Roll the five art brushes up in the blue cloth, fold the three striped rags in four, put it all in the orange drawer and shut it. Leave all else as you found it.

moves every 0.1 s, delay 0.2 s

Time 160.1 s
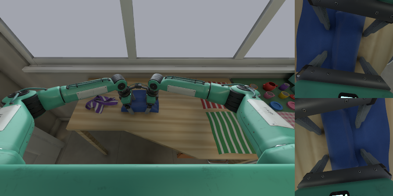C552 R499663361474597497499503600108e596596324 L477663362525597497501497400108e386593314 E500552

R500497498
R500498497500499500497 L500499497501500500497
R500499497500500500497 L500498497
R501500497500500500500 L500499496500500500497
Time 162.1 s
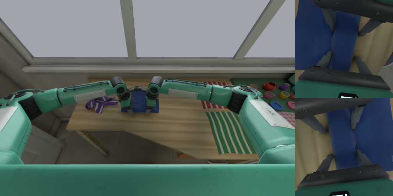C552 R499663356474597499499501600078e598596324 L478663357526597500502499400078e384593312 E500552

R500499496500500500497 L500499497
R500499496 L501499497500500500497
R500499496500500500497 L501499497
R500499497 L500499496500500500497
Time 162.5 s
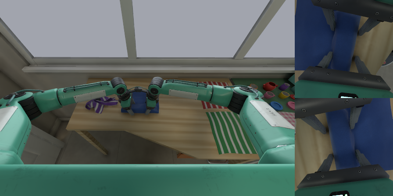C552 R499663355474597499499501600072e598596323 L478663356525597499501499400072e384593312 E500552

R500500496500500500497 L500499496
L500499496500500500497
R501499497500500500497 L500499497
R500499497 L500499497500500500497
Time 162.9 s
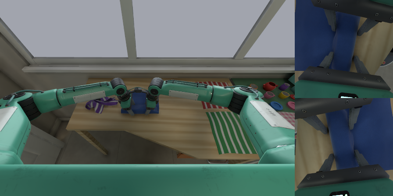C552 R499663354474597499499501600069e599597323 L478663355525597499501499400066e383593312 E500552

R500499496500500500497 L501499497
R500499496 L501499496500500500497
R501499496500500500497 L500499496
L500499497501500500497
